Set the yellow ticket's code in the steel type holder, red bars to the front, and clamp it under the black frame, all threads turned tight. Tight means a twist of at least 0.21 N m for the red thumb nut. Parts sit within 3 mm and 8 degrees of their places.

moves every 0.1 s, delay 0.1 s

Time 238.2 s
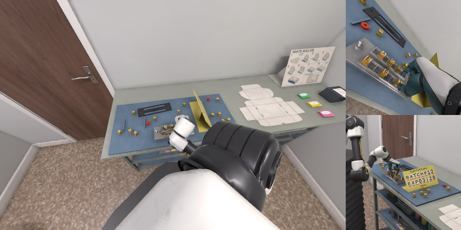C553 R511648342516599504481499598013t515527624i515567625m507544567r490540561l478540554e565618262 E454553

R445498525499472503500r500500502l501499504
R435498530498467504500m500500505r500500502l500500502
R429499533498463503500m500500502r500500502l500500502
R428498535498462503500r500500502
R427499535497462503500r500500502
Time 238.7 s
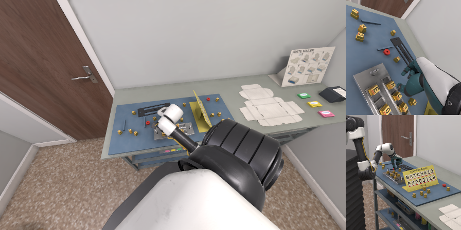C553 R483647355509599508436500577013t515527624i515567625m506543574r490540564l478539559e549624277 E454553

R427498535496462503500
R429499534496463503500
R431498533497464503500
R439498529497468502500t500499500
R447498525497472501500
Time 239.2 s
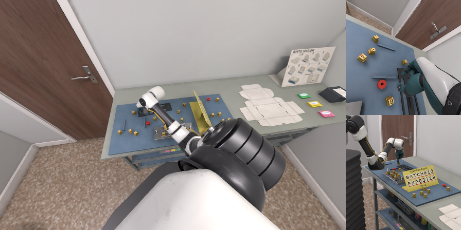C553 R450648372501600504403500526013t515527624i515567625m506543574r490540566l478539560e521620301 E454553

R455501521497476501500
R462506517498480501500
R469510514499484501500
R479512509500489500500
R488511504500494500500
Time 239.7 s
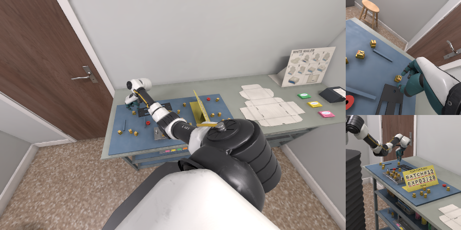C553 R431651381500600500400500491014t515526624i515567625m506543574r490540566l478539560e497602317 E454553

R495508500500497500500
hold
hold
hold
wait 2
R502498498
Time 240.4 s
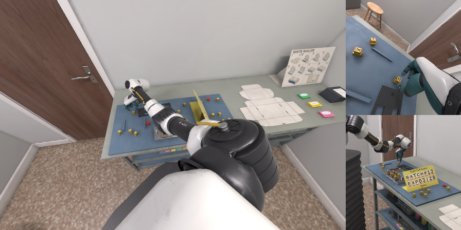C553 R428654382500600500401500487014t515526624i515567625m506543574r490540566l478539560e492597320 E454553

R502498497
hold
hold
hold
hold
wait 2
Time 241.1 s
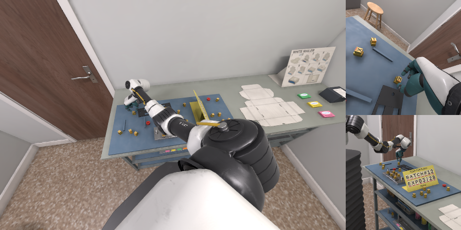C553 R429654382500600500401500487014t515526624i515567625m506543574r490540566l478539560e493597320 E454553

R499499498
R498501498
R498505498501501500500
R498507499t500503500i500496500
R499508498
R499506498500500500500i500496500
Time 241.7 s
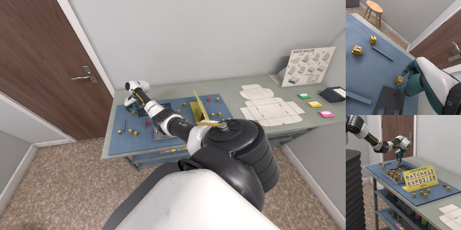C553 R428656382500600500401500488012t515527624i515566625m506543574r490540566l478539560e492597319 E454553

R500504498t500503500i500496500
R500502498i500496500
Rt500503500i500496500
Rt500503501i500495500
Rt500500501i500497500
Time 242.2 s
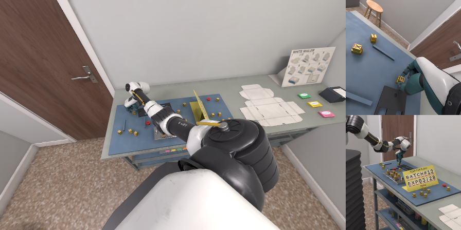C553 R428658381500600500401500488006t515531624i515560626m506543574r490540566l478539560e491596320 E454553

Rt501503499i501496498l500500499
Rt501508497i501492497m500500497r500500497l501500497
R501498499t501513496i502489496
R501493499m500500497r500500497
R503487498500502500500i502489496m500500497r500500497l501500497
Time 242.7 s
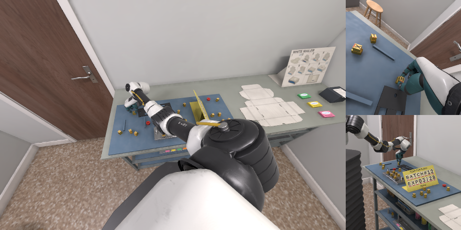C553 R428658381500600500401500488004t515532624i516558625m506544571r490540563l479539557e491596320 E454553

R509480495500506500500m500500497
R517474491500509500500m500500497r500500497
R525473488500514500500m500500497r500500497l500500498
R533477485500518500500
R538482483500522500500m500500497r500501497l500500498
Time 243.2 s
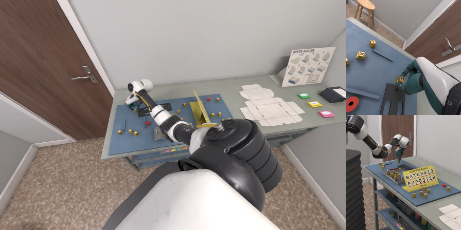C553 R435649379500600501400500502004t515532624i516558625m506544567r490540559l479539554e500606315 E454553

R547487479500527500500
R556491475499533500500t502512496m500500497l500501499
R564496471499538500500
R567497470500540500500m500501498r499501499l500501499
R567498470500540500500
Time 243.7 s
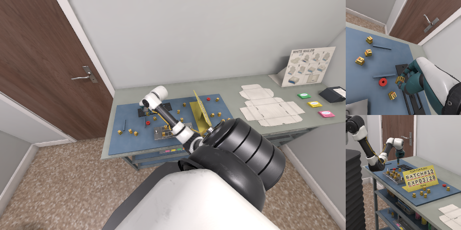C553 R460645368500600500414500551004t515532624i516558625m506544563r490541557l479540552e526620300 E454553

R567498471500539499500
R565499472499539499500r500502499l500501499
R563499473499538499500
R556499476500534499500
R546499481500527499500
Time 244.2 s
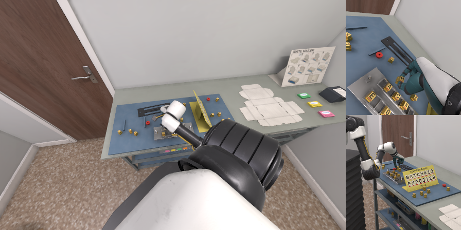C553 R489645356500600500456500590004t515532624i516558625m506545563r490543556l478541551e556621283 E454553

R530500487500519499500
R517501493500511499500
R506504497500505499500
R501506499
R499506500
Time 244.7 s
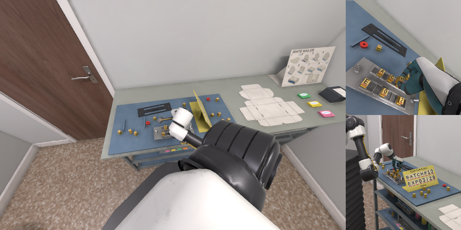C553 R503646350500600500484500599004t515532624i516558625m506545563r490543556l478542551e567616276 E454553

R499503500
hold
hold
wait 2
R498499500
R497500500
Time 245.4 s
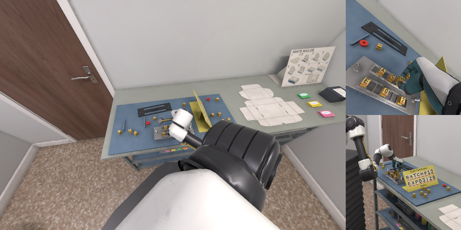C553 R503647350501600500484500599004t515532624i516558625m506545563r490543556l478542551e567617275 E454553

hold
R497499500
hold
hold
hold
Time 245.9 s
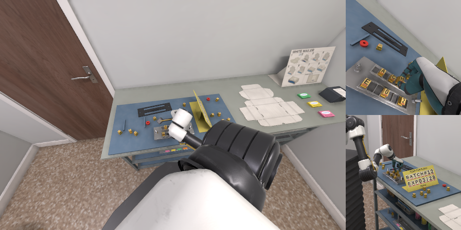C553 R503647350501600500484500599004t515532624i516558625m506545563r490543556l478542551e566617275 E454553

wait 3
R498501500500502500500
R498503500501504501500
R498505499
R499507499501502500500
R499508500
R499507500
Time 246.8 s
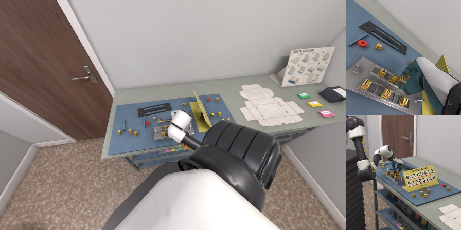C553 R503650350500600501488499599004t515532624i516558625m506545563r490543556l478542551e564619272 E454553

R499505500
R499503500
R498501500
hold
hold
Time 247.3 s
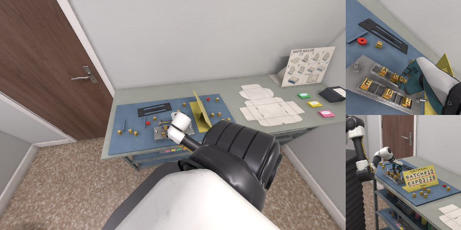C553 R503652351500600501488499599004t515532624i516558625m506545563r490543556l478542551e563619271 E454553

hold
R499501499
R499502499t501509498i501492498
R499502499t500503499i500497499
R499501500t500499500i500501500
